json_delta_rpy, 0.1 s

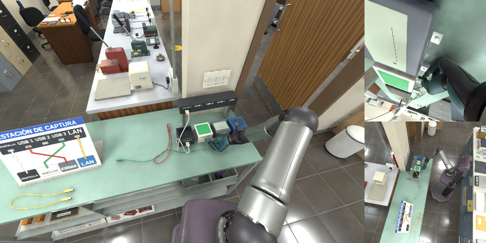R 531 87 893, -2 100 -6, -2 -6 -100, 0, tips 13 40 122, 16 57 125, 7 45 62, -10 43 55, -22 42 51. Base. Camera 17 164 1685, 63 10 -77, 16 -99 0

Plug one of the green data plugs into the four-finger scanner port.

{}
